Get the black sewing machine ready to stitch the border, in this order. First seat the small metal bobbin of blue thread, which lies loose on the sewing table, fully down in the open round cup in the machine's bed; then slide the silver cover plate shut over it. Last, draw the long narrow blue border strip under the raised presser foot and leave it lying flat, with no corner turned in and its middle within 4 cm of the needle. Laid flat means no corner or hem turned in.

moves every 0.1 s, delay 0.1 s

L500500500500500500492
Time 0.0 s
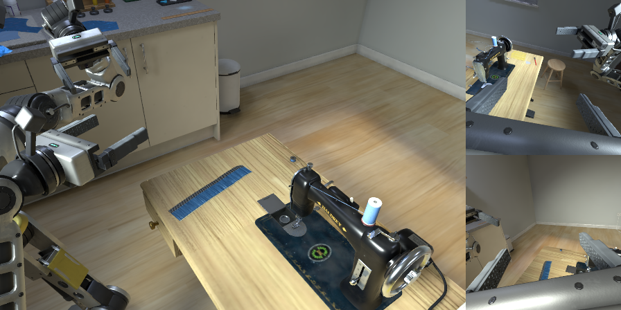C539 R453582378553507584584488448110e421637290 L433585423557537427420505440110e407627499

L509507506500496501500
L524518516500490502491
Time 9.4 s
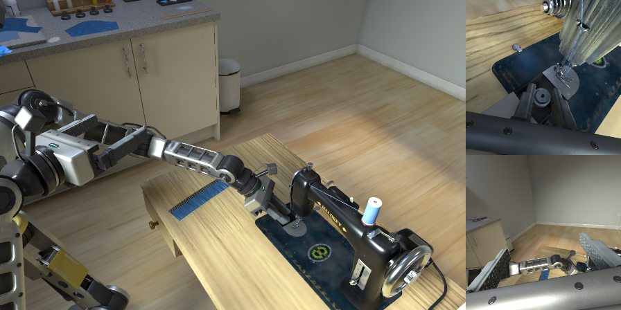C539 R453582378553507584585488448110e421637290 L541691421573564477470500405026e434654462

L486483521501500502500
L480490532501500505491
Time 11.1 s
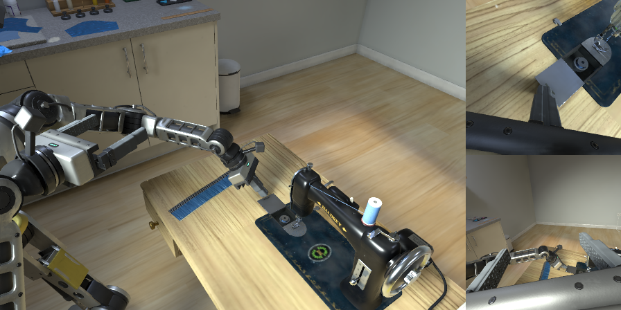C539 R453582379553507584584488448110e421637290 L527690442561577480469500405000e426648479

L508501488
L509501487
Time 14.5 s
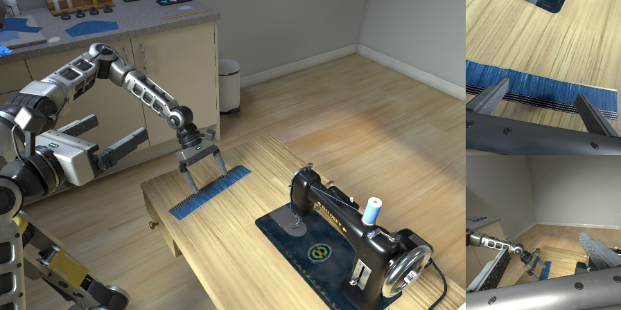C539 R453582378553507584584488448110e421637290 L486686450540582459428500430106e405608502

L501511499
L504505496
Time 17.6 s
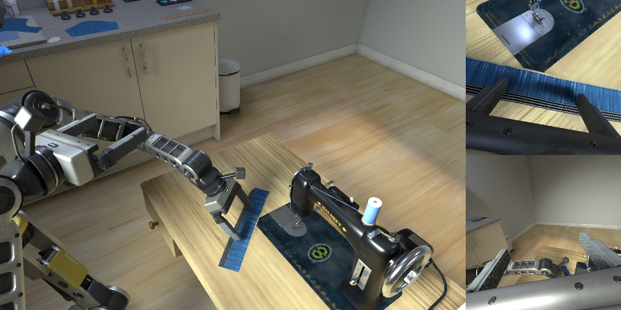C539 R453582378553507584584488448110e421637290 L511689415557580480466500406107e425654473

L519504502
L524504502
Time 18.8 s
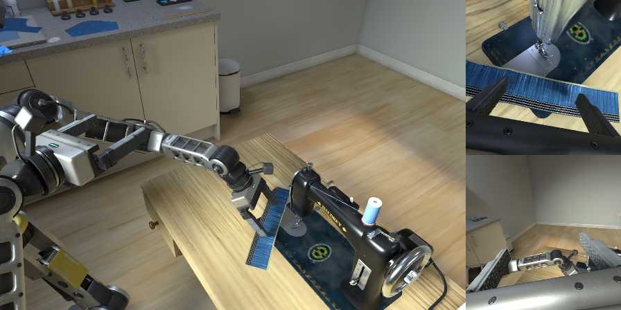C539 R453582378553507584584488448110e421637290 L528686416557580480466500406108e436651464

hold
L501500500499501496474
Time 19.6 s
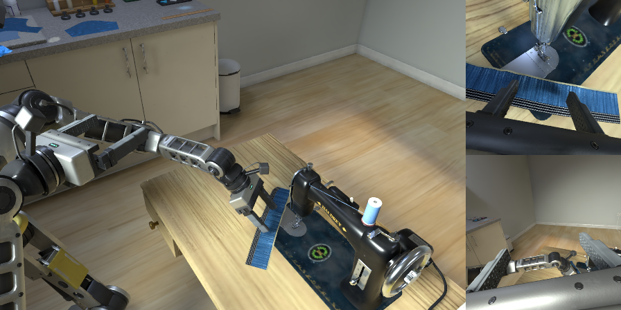C539 R453582379553507585585488448110e421637290 L528686416562575477466500406077e433653466

L500512500500500500506
L503509500
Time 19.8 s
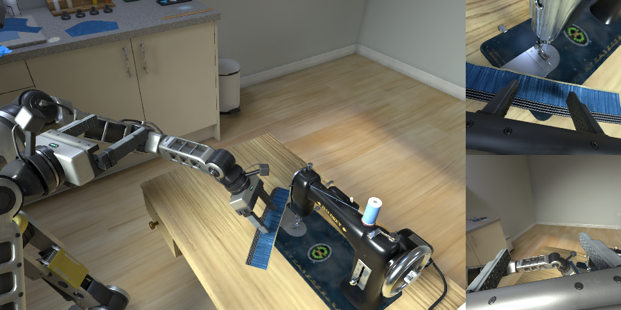C539 R453582378553507584585488448110e421637290 L528688416562575477466500406079e433653466

L506504499500500500500
L511504498500501499500
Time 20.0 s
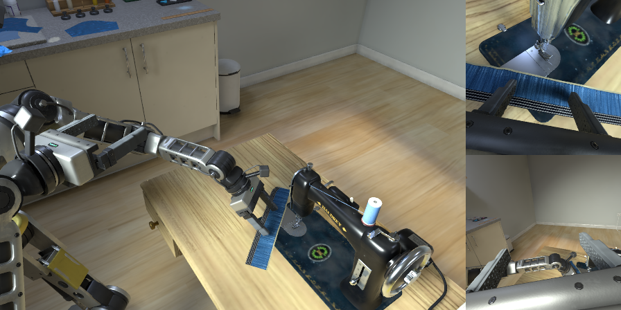C539 R453582378553507584584488448110e421637290 L529688416562575477466500406083e433654465

L515504497499503498500
L517504497499504498500
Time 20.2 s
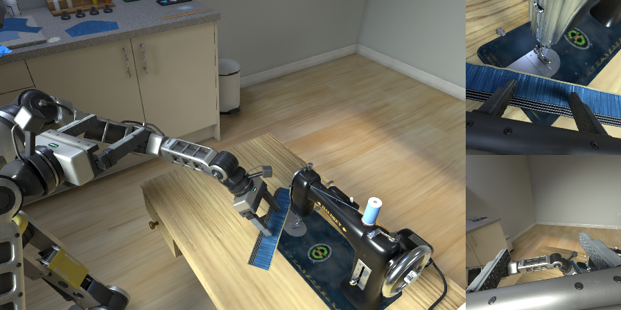C539 R453582378553507584584488448110e421637290 L532688415563574476464500407083e434653464

L517504497500504498500
L516504496500504499500
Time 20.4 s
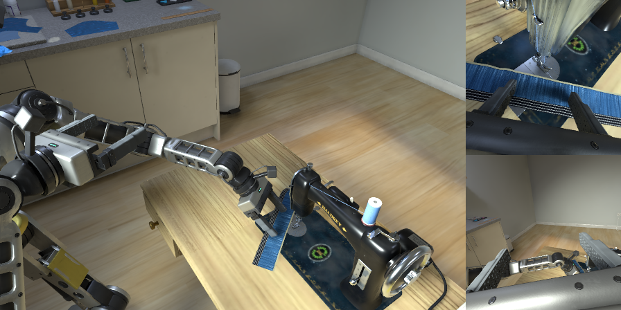C539 R453582378553507584584488448110e421637289 L535688414564572473462500408083e436653462

L515504496499505499500
L515504497500507499500
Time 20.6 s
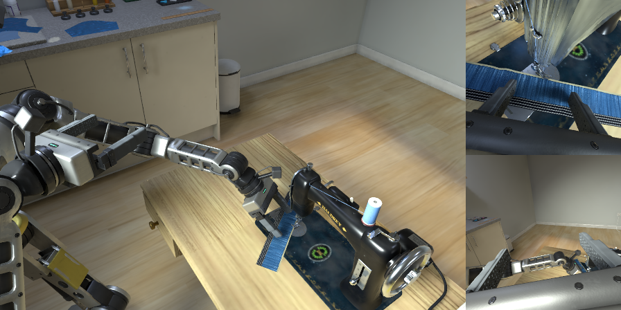C539 R453582378553507584584488448110e421637289 L539688413564571471459500409083e438652460

L513504498500507500500
L508504498
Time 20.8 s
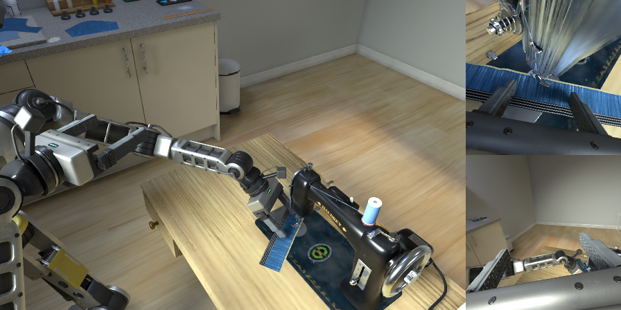C539 R453582378553507584584488448110e421637290 L542688413563570467454500411083e440651458

hold
hold
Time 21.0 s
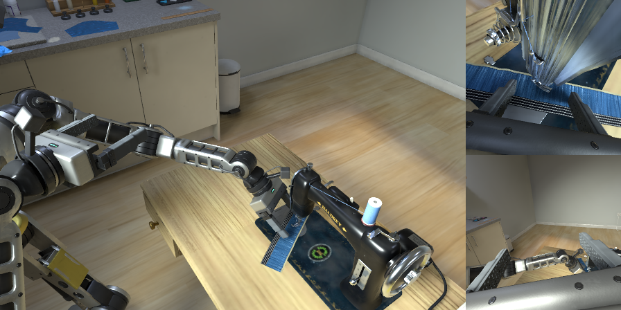C539 R453582378553507584584488448110e421637290 L543688412562570466452500412083e441650456

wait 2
L499496501
L496488502
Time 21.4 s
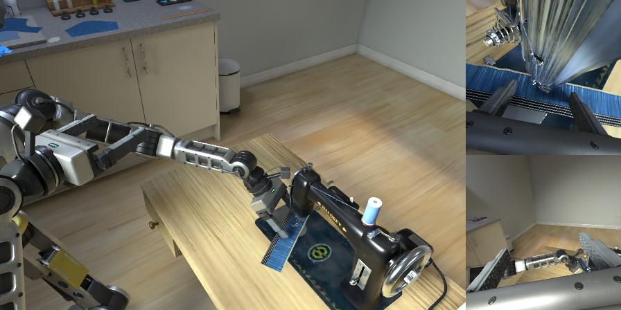C539 R453582378553507584584488448110e421637290 L543688412562570466452500412083e441650456

L485476508
L471470514500498501514
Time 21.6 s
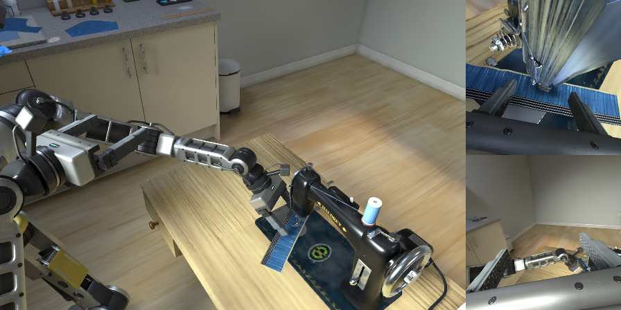C539 R453582378553507585585488448110e421637290 L542685413562571466452500412083e441649457

L463470516501493503500
L460473515502489504522
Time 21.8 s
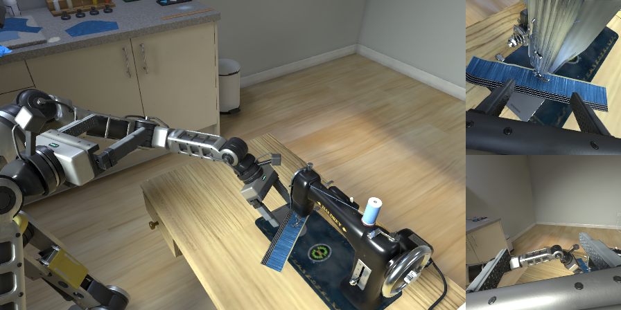C539 R453582379553507585585488448110e421637290 L535678417562571468454500411097e438648464

L458474514502486505500
L460477513502486505500
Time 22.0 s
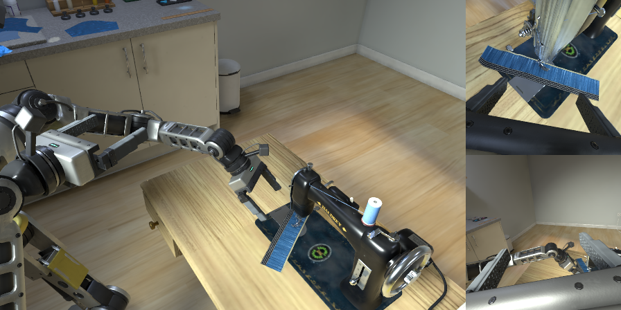C539 R453582378553507585585488448110e421637290 L526673420563574475463500407110e434647471

L475485508501491504500
L491495503
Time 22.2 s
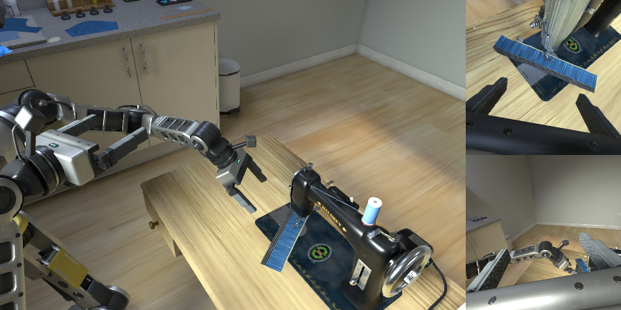C539 R453582378553507585585488448110e421637290 L518668422563576482472500404110e431646476

hold
hold
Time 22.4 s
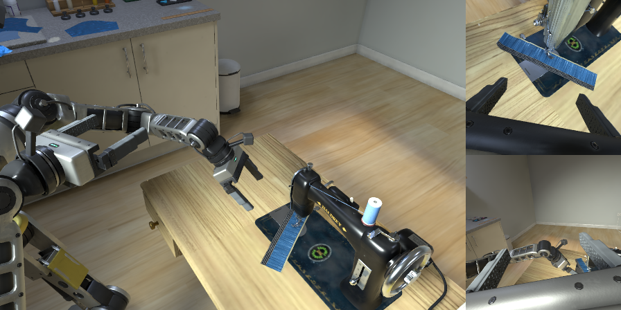C539 R453582378553507585585488448110e421637290 L518668422562577482473500404110e430645477

hold
hold
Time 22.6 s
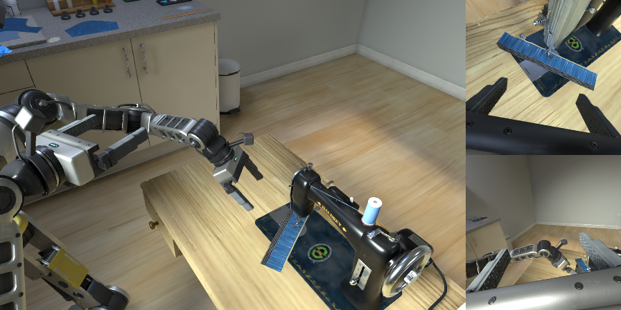C539 R453582378553507585585488448110e421637290 L518668422562577482473500404110e430645477

hold
hold
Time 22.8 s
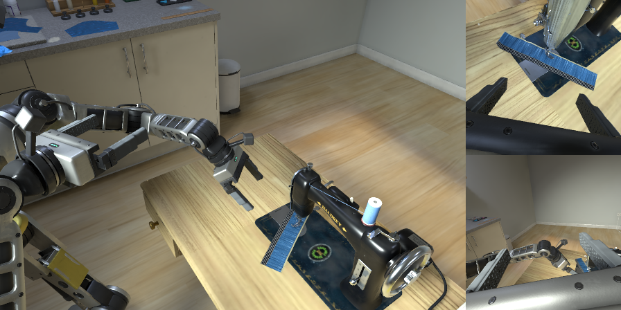C539 R453582378553507584585488448110e421637290 L518668422562577482473500404110e430645477

hold
hold
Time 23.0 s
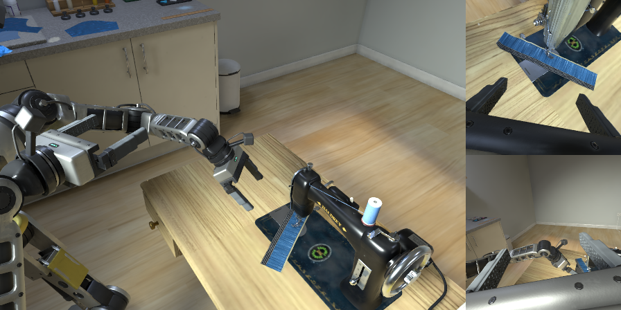C539 R453582378553507584585488448110e421637290 L518668422562577482473500404110e430645477

done
